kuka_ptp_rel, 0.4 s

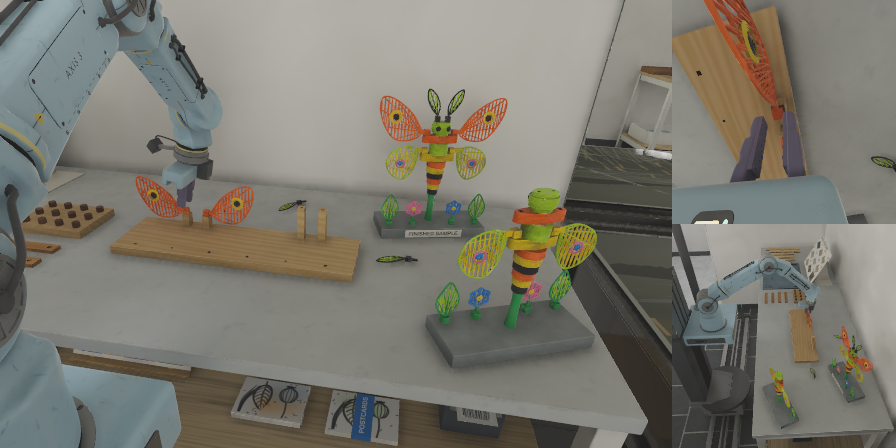R joints -11 57 -7 76 10 55 66, 678 125 83, 0 22 -98, 100 0 0, 20. Torso joints 585. Base. Camera -126 -317 464, 88 13 -45, 16 -99 4

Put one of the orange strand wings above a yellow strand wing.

PTP_REL {A1 0.71, A2 1.04, A3 1.85, A4 0.60, A5 -0.56, A6 -2.46, A7 1.44}
GRIP(14.6)
